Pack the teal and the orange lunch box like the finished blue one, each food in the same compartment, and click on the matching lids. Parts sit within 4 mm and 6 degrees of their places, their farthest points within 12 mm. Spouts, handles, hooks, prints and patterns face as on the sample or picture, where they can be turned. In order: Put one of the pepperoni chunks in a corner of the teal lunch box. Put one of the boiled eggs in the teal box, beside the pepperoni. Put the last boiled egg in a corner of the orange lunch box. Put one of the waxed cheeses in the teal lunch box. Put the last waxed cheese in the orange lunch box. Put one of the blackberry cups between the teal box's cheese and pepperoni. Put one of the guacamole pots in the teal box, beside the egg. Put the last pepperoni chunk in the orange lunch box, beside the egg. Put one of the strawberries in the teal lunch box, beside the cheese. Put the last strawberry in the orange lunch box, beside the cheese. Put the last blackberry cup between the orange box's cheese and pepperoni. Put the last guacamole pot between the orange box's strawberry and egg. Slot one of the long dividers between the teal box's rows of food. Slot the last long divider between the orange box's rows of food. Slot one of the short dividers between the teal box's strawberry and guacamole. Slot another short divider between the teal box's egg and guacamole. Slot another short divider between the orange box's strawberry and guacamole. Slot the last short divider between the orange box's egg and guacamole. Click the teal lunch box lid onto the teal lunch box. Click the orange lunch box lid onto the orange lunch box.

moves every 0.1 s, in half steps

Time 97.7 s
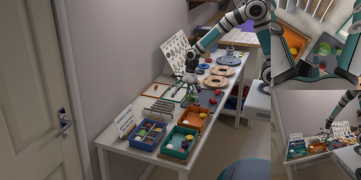C527 R567719646484597483576523561119t500381627i612464629m535548647r485520656l388464629e650592630

R473468413
R466488394
R465494389
R466498391498502501500
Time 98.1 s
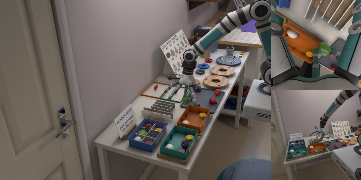C527 R560715624484597483576523561119t500381627i612463629m535548647r485520656l388464629e650591624

R467498393
R464498392
R464498392
R464498392498502501500
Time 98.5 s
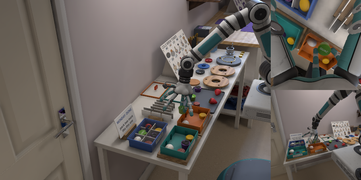C527 R551715600484597483577523560119t500381627i612464629m535548647r485520656l388464629e644594617

R466498391
R467496393
R467496393
R464498392
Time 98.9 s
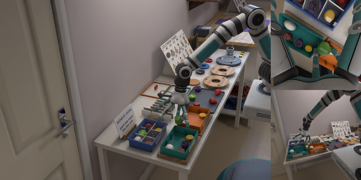C527 R543715576484597483577523559119t500381627i612464629m535548647r485520656l388464629e636598609

R466500394498502501500
R469506403
R474514419
R486522452
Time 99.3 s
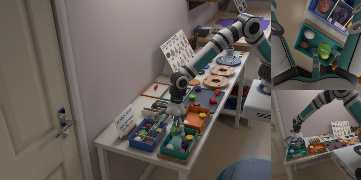C527 R536717554484597483578523558119t500381627i612464629m535548647r485520656l388464629e628605599

R498524485
R503514501
R502504503
hold
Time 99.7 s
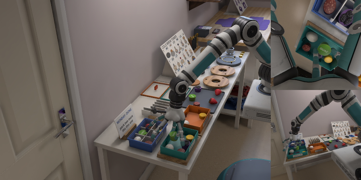C527 R535721552484597483578524558119t500381627i612464629m535548647r485520656l388464629e626607598

hold
R503498501
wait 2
R503510501502500499500
R502522499502498499500
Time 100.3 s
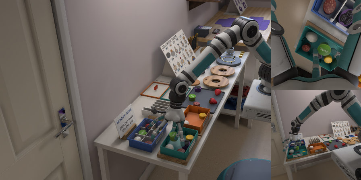C527 R535722552484597483578523558119t500381627i612463629m535548647r485520656l388464629e625607597

R500528500
R501526502
R503522501
R504516500
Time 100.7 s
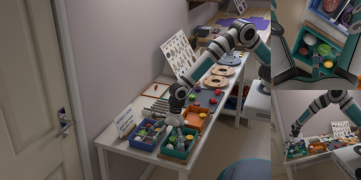C527 R535728552484597483577523559119t500381627i612464629m535548647r485520656l388464629e623610596

hold
hold
hold
hold
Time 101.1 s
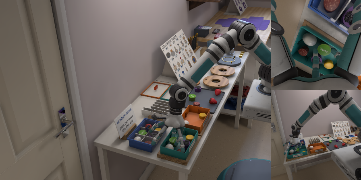C527 R535729552484597483577523559119t500381627i612464629m535548647r485520656l388464629e622610596

Rm506508500
Rm508511499
Rm508511499
Rm503504499
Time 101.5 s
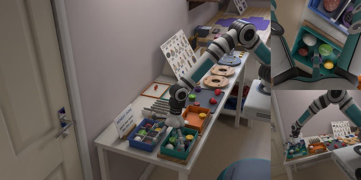C527 R535729552484597483577523559127t500381627i612464629m541557647r487522656l388464629e622610596

Rm498497500
Rm496495501
hold
Rm499498500
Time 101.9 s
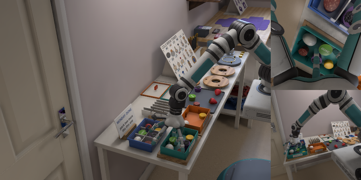C527 R535729552484597483577523559125t500381627i612464629m539554647r487522656l388464629e622610596

hold
Rm501500500
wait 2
R502486499
R503468501
R508444512500500500500
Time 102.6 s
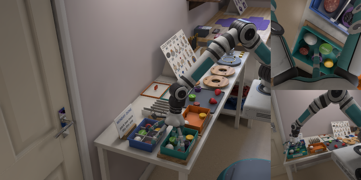C527 R535726552484597483577523559125t500381627i612464629m540554647r487522656l388464629e624609597

R518432531501500497500
R533452567498500494500
R546480599496500493500
R553496613496500493500
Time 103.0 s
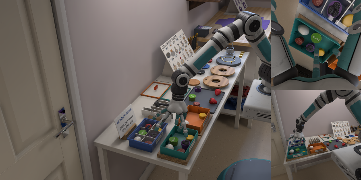C527 R542717565487598482578521559125t500381627i612464629m540554647r487522656l388464629e632601605

R554498615497500492500
R553498613498500489500
R553498613498500489500
R553498613496500490500
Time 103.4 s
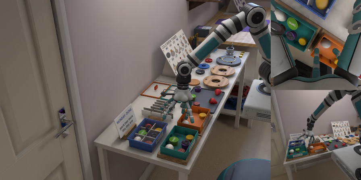C527 R553717591494598479579518558125t500381627i612464629m540554647r487522656l388464629e639596615

R553498613496502490500
R554498615498500489500
R554498615498500489500
R553498613496500490500
